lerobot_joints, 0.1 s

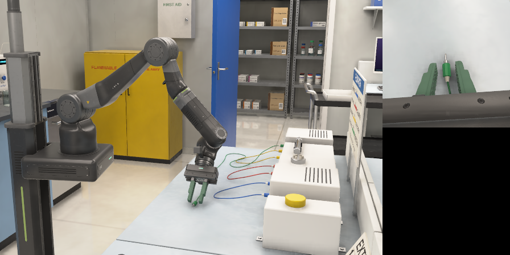R joints 14 65 71 121 -59 126, 564 -261 22, -15 -72 -68, -98 19 1, 28. Torso joints 481. Base. Camera 702 -1670 598, -11 97 -22, 99 11 1
{"j1.pos": 14.2, "j2.pos": 65.1, "j3.pos": 70.9, "j4.pos": 121.5, "j5.pos": -59.0, "j6.pos": 125.7, "grip.pos": 26, "t1.pos": 481.3, "forward.pos": 0.0, "left.pos": 0.0, "turn_left.pos": 0.0}

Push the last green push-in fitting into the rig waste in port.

{"j1.pos": 14.3, "j2.pos": 65.9, "j3.pos": 70.7, "j4.pos": 121.0, "j5.pos": -58.6, "j6.pos": 126.2, "grip.pos": 26, "t1.pos": 481.4, "forward.pos": 0.1, "left.pos": 0.1, "turn_left.pos": 0.0}
